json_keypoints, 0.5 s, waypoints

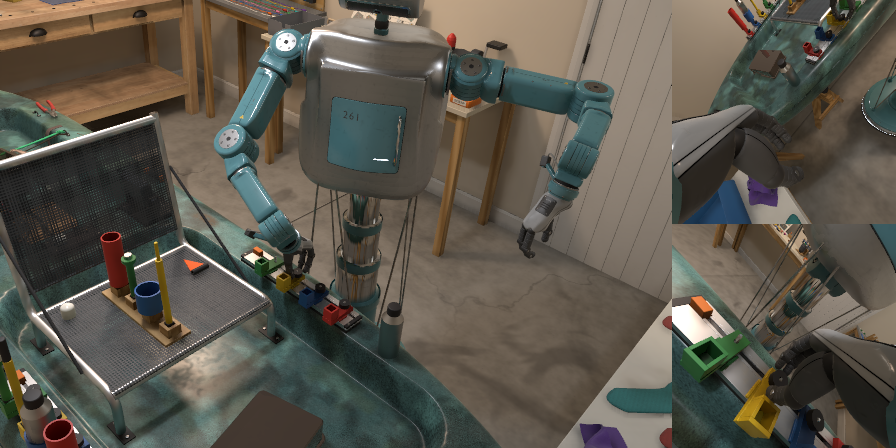R 359 -111 30, 1 0 -100, -92 39 0, 28, tips 17 26 124, 24 69 125, 6 69 126. L 363 459 248, -24 20 -95, -73 61 31, 40, tips 15 -19 124, 24 -74 125, 6 -74 126. Base. Camera 1637 217 1066, -82 -15 -55, -22 97 6
{"right": {"points": [358.8, -111.4, 149.8, 381.7, -120.1, 29.9, 337.2, -101.5, 29.7], "thumb": [16.6, 25.9, 124.3], "index": [23.9, 69.0, 125.3], "middle": [6.3, 69.2, 125.7]}, "left": {"points": [392.1, 434.5, 361.7, 341.6, 476.9, 257.0, 385.2, 440.5, 238.4], "thumb": [15.4, -19.2, 124.4], "index": [23.5, -74.2, 125.4], "middle": [6.0, -73.8, 125.6]}, "base": [0.0, 0.0, 0.000]}

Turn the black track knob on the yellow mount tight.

{"right": {"points": [358.8, -110.0, 149.5, 379.6, -116.1, 29.6, 339.8, -103.6, 29.4], "thumb": [14.9, 26.4, 124.2], "index": [24.0, 60.6, 125.4], "middle": [6.4, 63.2, 124.8]}, "left": {"points": [392.6, 434.8, 361.5, 342.1, 477.0, 256.7, 385.7, 440.7, 238.1], "thumb": [15.5, -19.8, 124.0], "index": [23.6, -74.2, 125.4], "middle": [6.0, -73.2, 125.1]}}
